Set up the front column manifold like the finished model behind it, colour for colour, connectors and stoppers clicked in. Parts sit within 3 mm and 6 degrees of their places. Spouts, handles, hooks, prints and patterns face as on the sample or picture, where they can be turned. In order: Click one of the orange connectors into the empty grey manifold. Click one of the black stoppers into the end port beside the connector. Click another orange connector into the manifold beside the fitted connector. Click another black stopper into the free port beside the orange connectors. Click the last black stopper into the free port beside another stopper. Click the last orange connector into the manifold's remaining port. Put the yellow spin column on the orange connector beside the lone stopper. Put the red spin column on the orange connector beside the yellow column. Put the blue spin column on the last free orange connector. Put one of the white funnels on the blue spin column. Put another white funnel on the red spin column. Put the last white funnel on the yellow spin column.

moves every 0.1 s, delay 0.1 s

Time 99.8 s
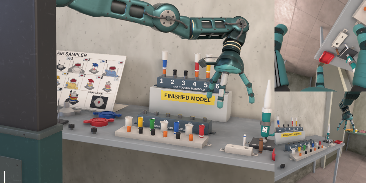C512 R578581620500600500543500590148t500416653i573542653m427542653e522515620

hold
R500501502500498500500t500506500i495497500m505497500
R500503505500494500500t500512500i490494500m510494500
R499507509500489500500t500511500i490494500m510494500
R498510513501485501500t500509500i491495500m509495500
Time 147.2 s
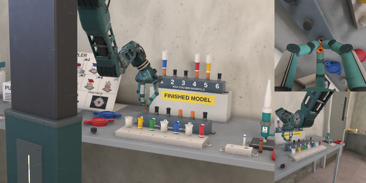C512 R514613740500600500401500486009t500488651i510506651m487507652e477563675

Ri480490487
Rt500518489i477488483m526485481
R500503499t500520488i474486481m528484479
R500505498t500521487i473486480m529483478
R500507498i473486480
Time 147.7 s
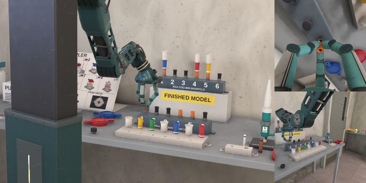C512 R513614740500600500401500486009t500489651i510506651m487507652e477563674

R500507499i474486480
R500508499i474487480m529483477
R499511498i474487480
R499514497i474487481m529483478
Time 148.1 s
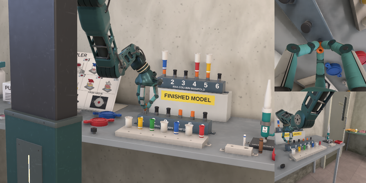C512 R513617740500600501401500486008t500489651i510506651m488507651e477563674

R498514496i474487481
R498514496i474487481
R498512496i474487482
Ri474485480m528484479
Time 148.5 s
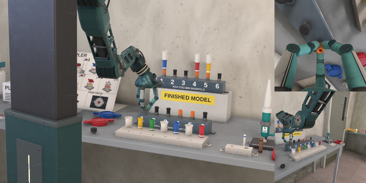C512 R513618740501600502401501486008t500489651i510506650m488507651e477564673

hold
hold
R499509497t500511494i486492491m515491491
R499506498t500499500i499500500m501500500
R499503499i501500500m499500500
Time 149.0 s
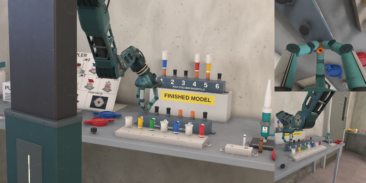C512 R513618739501600502401501486010t500488651i510506651m487508651e477564673

R499501500t500499500i501501500
R500500500t500499500i501501500m499501500
Rt500498500i502501500m498501500
Rt500490500i509505500m492505500
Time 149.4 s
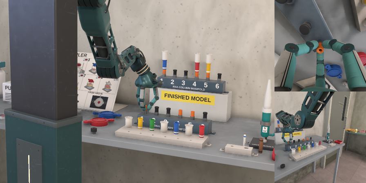C512 R513618739500600500401500486015t500485651i512507651m485509652e477564674

Rt500487501i509505501m490506501
R500498500t500491501m494504501
R500495500t500497501i504502501m498501501
R500490499
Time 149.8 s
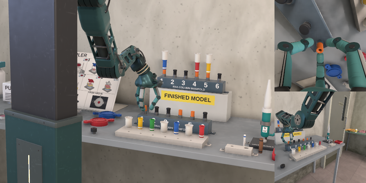C512 R513618739500600500401500486035t500474652i521512652m477513652e477564674

R499486496
R497486481
R495488466t500502500i499499500m502499500
R493494454t500504499i496498499m505497498
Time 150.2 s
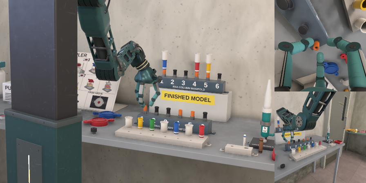C512 R512612732500600500401500486034t500475653i522513652m478513653e475568667

R493500449t500501500i499499500m502499500
R493508448
R493515453
R495522467
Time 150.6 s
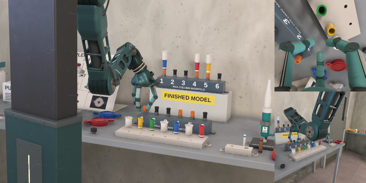C512 R508614710500600501401500486031t500476653i520512652m480512653e470577648

R498525482
R499521493
R500514498
R500508500
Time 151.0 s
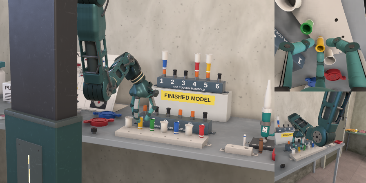C512 R508623705500600500401500486031t500476653i520512652m479512653e468579642

hold
hold
hold
Rt500505500i496498500m505497500
R500501501i492495500
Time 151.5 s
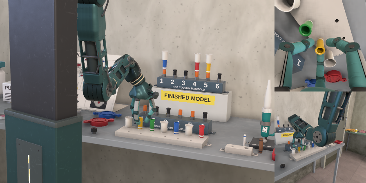C512 R508623705500600500401500486031t500476653i520512652m480512653e468579642

Rt500505500i496498500m505497500
Rt500505500i496498500m505497500
Rt500505500i497498500
R500498500t500503498i495497498m505497497
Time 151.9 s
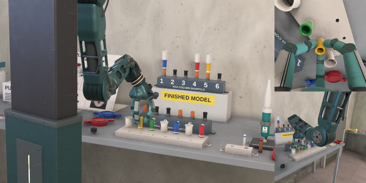C512 R508624706500600500401500486018t500483653i515508653m485508653e468579642

R500492500t500508496i488493494m512493493
R502484500t500513493i483490489m517490489
R512477503t500513493i483490489
R525474507t500513493i483490489m517490490
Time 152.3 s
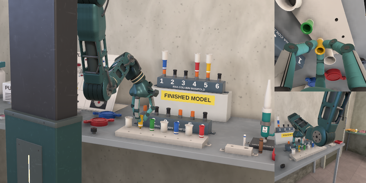C512 R509619706500600500401500486014t500484652i513507652m487507652e470578644

R537476510t500511495i486492492m514492492
R544480512t500508496i489493494m511493494
R548484513
R548487513
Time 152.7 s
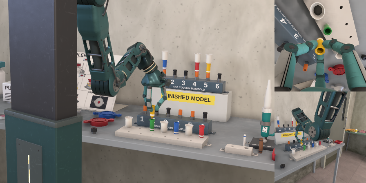C512 R525609710500600500401500486014t500484652i513507652m487507652e479574655

R548488513t500510495i487492492m512493493
R548488512t500511495i486491492m514492492
R547489512t500513494i484490490m516490491
R545491512t500513493i483490489m517490490
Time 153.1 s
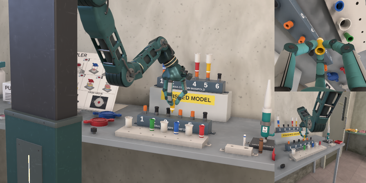C512 R546604715500600500401499486014t500484652i513507652m487507652e493565664

R539494511
R531496508
R519500505
R509502503
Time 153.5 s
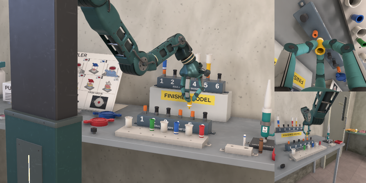C512 R562602719500600500401499486013t500485651i512507652m487507652e502557669

R503502501
hold
hold
R500503500t500515492i480488486m519488487
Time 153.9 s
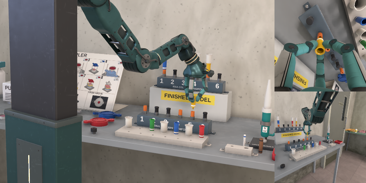C512 R563603719500600500401500486013t500485651i512507652m487507652e502556669

R500507500t500517491i478487484m522487485
R500508500i477486484m522486484
R500507500t500515492i480488487m519488487
R499508500500500501500t500512494i484490490m515490490
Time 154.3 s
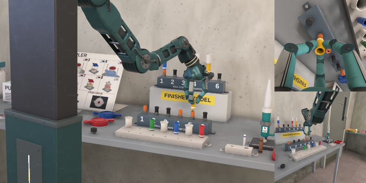C512 R563605719500600500401500486013t500485651i512507651m487507651e502557668

R499509499i484490490m515490491
R499511499i484490490m515490491
R499512499t500514493i482489488m518489489
R499510499t500516492i480488487m520487487
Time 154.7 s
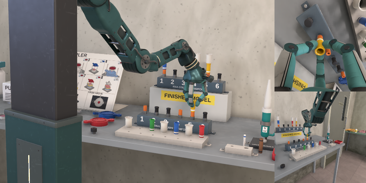C512 R563608719500600501401500486013t500485651i512507651m487507651e502557668

R499511499t500517491i478486485m522486485
Rm522486485
Rm522486485
Rm522486486
Rm522486486
R499509499t500513493i483489489m517489489
R500505499t500505498i494496497m506496497
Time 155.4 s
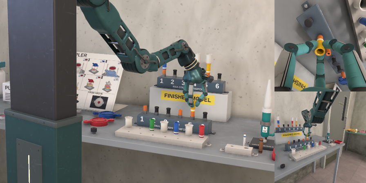C512 R563608720500600501401500486013t500485651i512507651m488507651e502557668

R500501500t500499500i501500500m499500500
R500500500t500499500
Rt500498500i501501500m499501500
Rt500498500i501501500m499501500
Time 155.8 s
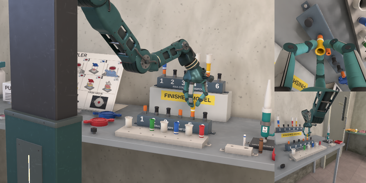C512 R563608720499600500401499486017t500483651i514508651m486508652e502557668

R500500500t500494500i505503500m495503500
R500498500t500491500i509505500m491505500
R501495500t500492501i508505501
R500489500m495503501
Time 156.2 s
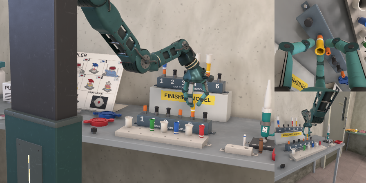C512 R563607719499600500401499486034t500474652i521512652m478513652e502557668

R500482497
R502479488
R504483476t500503500i498499500m502499500
R505496463t500503499i497498499m504498499
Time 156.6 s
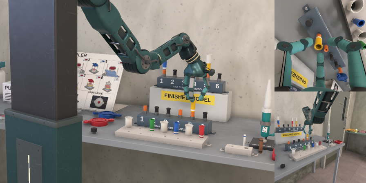C512 R564599714499600500401500486037t500473652i523513652m477514653e502558666

R506510454t500509497i488493495m512493495
R507520451t500501500i499499500m501499500
R507525453t500506498i493496497m507496497
R506529457500500499500t500497502i504503503m496502503
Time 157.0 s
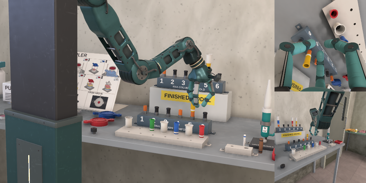C512 R566606694499600500401499486024t500479651i517510650m483510651e499567653

R505531462m496502502
R504531473
R502529484
R501522493
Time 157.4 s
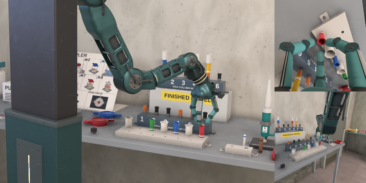C512 R568619682500600501401500486031t500476653i520512653m480512652e495572645

R500515498
R500507501
hold
hold
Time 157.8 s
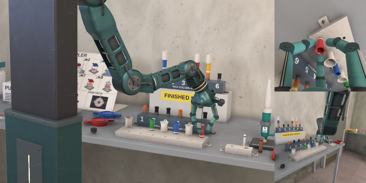C512 R568623681500600500401500486031t500476653i520512653m479512652e494572644

hold
R500500500t500505500i495497500m505497500
Rm509495500
Rt500506500i495497500m505497500
Rt500505500i495497500m505497500
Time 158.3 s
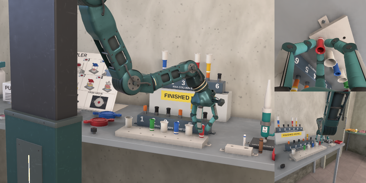C512 R568624681500600500401500486019t500481653i516509653m486508653e494572644

Rt500502499i497498499m502499499
R500499500t500506497i491495495m509495495
R500492500t500511494i485491491m515491491
R499483503t500514493i482490489m518490489
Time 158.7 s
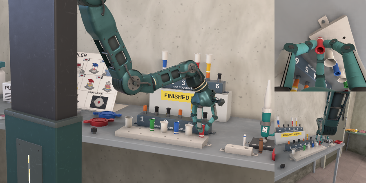C512 R568623681500600500401500486015t500483652i514508652m487507652e494572644

R495473513t500514493
R490468525t500509496i488493493m511493494
R485470536
R483476542499501500500
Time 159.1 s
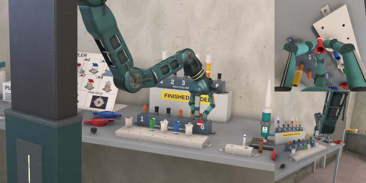C512 R564610691501600501401501486014t500484652i513508652m488507652e496570650

R481480545t500510495
R481482546
R481485546
R481488544
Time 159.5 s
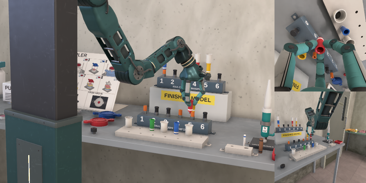C512 R556602711501600500401500487014t500484652i513508652m488507652e496564662

R484494538
R488500530
R492505518
R497507508
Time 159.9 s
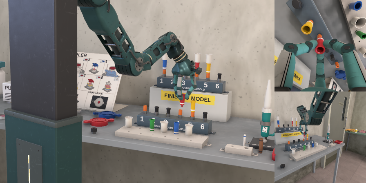C512 R551601724500600500401500487014t500484652i513508652m488507652e496560669

Ri488492493m511493494
R500502500i488492493m511493494
Ri488492493m511493494
Ri488491493m511493494
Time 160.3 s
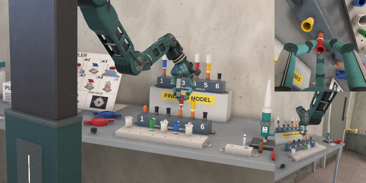C512 R551603725500600500401500487014t500484652i513508652m488507652e495559670

Rt500511494i486490491m513491492
R499502500t500513494i485489490m515490491
R499505500i484489490m515490491
R499507500i484489490m515490491
R499507500i484489490m515490491
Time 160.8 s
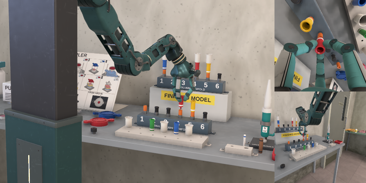C512 R551604725500600500401500487013t500484652i513508652m488507652e495560670

R499508499i484489490m515490491
R499509499t500513493i485488490m515490491
R499512498t500515492i482487488m517489489
R499513499t500517491i480486486m519488487
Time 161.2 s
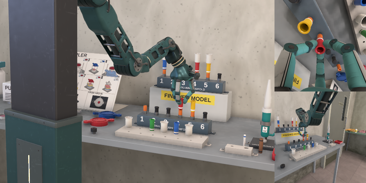C512 R550607725501600500401501487013t500484652i513508652m489507651e495560670

R499511499t500519490i478484484m521486485
R499511498i478485485m521486486
Ri479485485m520487486
Ri479485485m520487486
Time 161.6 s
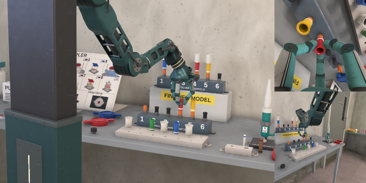C512 R550608725502600501401502487013t500484652i513507651m489506651e494560669

Ri479484485m520487486
Ri479484485m520487486
Rt500514493i484488490m515490491
R500508498t500505498i494496497m505496497
R500505498t500499500i501500500m499500500
R501502498t500499500
R501500499t500499500i501501500m499501500
Rt500498500i502501500m499501500
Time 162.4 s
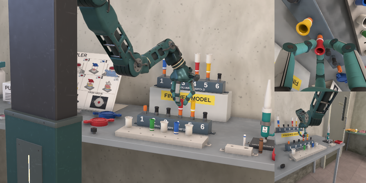C512 R550608725500600500401500487017t500482652i515508652m487507651e494561669

Rt500494500i505503500m494504500
Rt500490500i509505500m489507500
Rt500493500i508504501m490506501
R501498500m494503501
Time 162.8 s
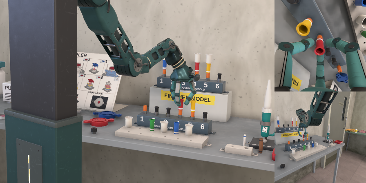C512 R550608724500600500401500487033t500474652i521512651m480512651e495560669

R500495500
R500489500
R499485498
R498484489
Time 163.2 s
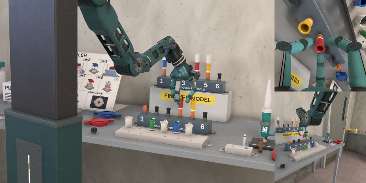C512 R551605724500600500401500487039t500472652i524514652m476514652e495560670

R496488478t500502500i498499500m502499500
R494499466t500501500i497499500
R493511458t500508498i489494496m510494496
R492520455t500503500i498499500m502499500
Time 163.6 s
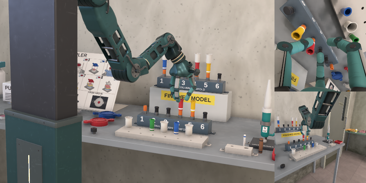C512 R548603711501600500401501487031t500475652i520511652m480512651e491568660

R492524457t500506498i492496497m507496497
R493527461t500498501i504502502m497502502
R494529467
R496529478
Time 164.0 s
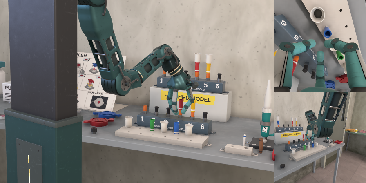C512 R545613696500600500401500487026t500478651i517510651m482510651e485574649

R498527488t500499501
R499520495
R500512499
R500505501
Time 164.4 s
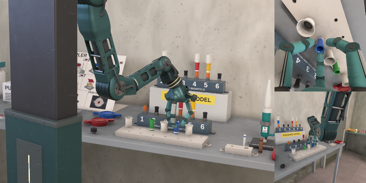C512 R544623691500600500401500487031t500476653i521512652m479512652e480577643

hold
R500500500
hold
Rt500503500i498499500m502499500
Rt500505500i493496500m507496500
R500501500t500505500i496497500m508495500
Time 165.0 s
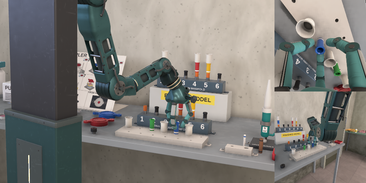C512 R544623691500600500401500487029t500478653i520511653m480511652e480577643

Rt500505500i495497500m504498500
Rt500505500i496498500m504498500
Rt500502499i497498499m502499499
R500498500t500506497i491495495m509495495
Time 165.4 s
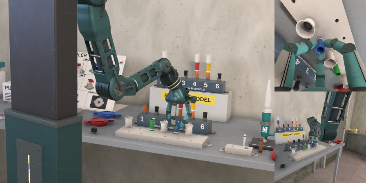C512 R544624691500600500401500487017t500483653i515509653m486508653e480577643

R500492501t500512493i484491490m516491490
R499483502t500514493i482490489m518490489
R494473510500499500500t500514493
R487467520t500509496i488493494m510494495
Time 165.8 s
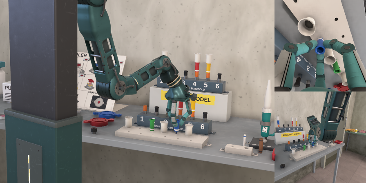C512 R544620691500600500401500487014t500484652i513508652m488507651e481577643

R480470530
R476477538i488493493
R473484541
R472489543
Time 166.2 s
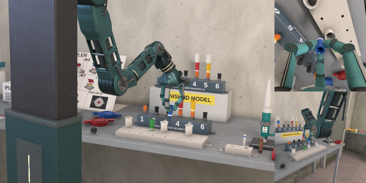C512 R536608703501600500401501486014t500484652i514508652m488507651e482574651

R472491543
R472492543
R473494542
R474495540
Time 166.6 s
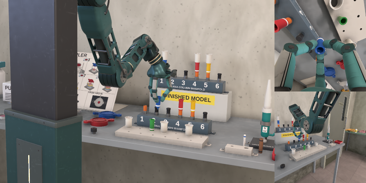C512 R523603725501600500401500486014t500484652i513508652m488507651e480567667

R478497534
R482499527
R489501517
R494503509
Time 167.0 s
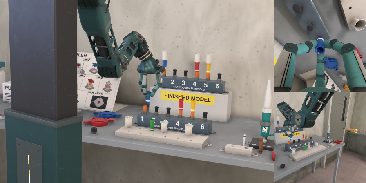C512 R514602738501600500401500486014t500484652i513508652m488507651e478562676

R498503503
Ri489492493m510493494
Ri489492493m510493494
Ri489492493m510493494
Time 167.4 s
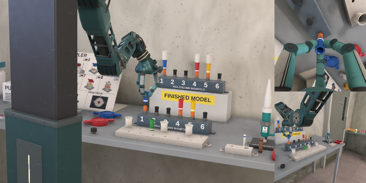C512 R513603740500600500401500486014t500484652i513508652m488507651e477562676

Rt500511494i487491492m512492492
R499502501t500513493i485490490m514491491
R499504501500500499500i485489490m514491491
R499506501i485489491m514491492
